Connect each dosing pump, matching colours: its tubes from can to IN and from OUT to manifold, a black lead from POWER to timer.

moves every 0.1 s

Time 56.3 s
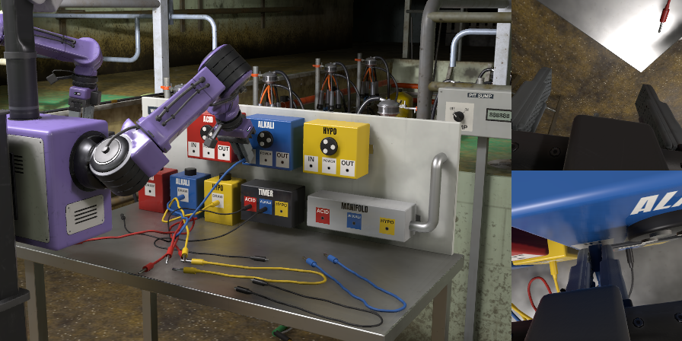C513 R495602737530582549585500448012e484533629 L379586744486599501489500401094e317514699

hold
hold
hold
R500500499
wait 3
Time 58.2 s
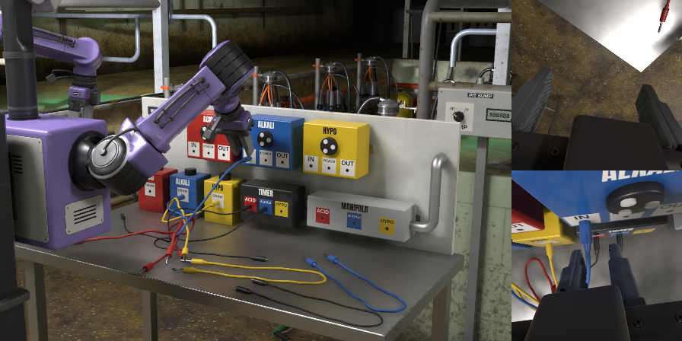C513 R494596726525584549590499456027e488532617 L379586744486599501489500401094e317514699

R541524451491474504500e537544452 L502500500
R546530449489471503500e531547456
R547532448489469502500
R547531448488469501500
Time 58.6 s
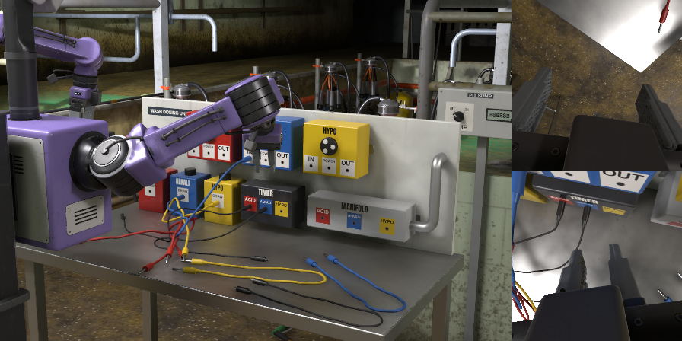C513 R509605708505590544599500488027e499548601 L379586744486599501489500401094e317514699

R548531447488469500500
R549532447488471499500
R550532447489472498500
R551532447491478498500
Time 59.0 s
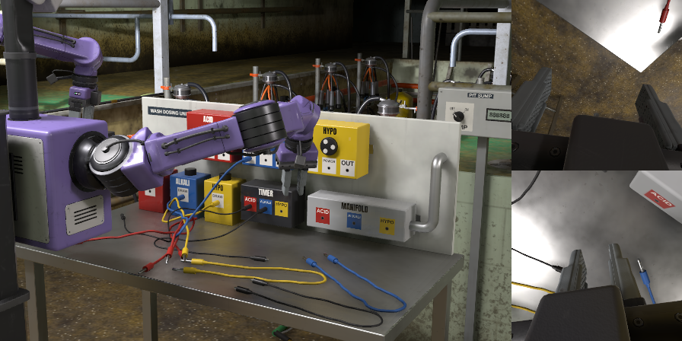C513 R526616690492595531597500524027e502557594 L379586744486599501489500401094e317514699

R551531448494484498500e504523486
R550530449496491499500
R549528452498496499500
R541524459
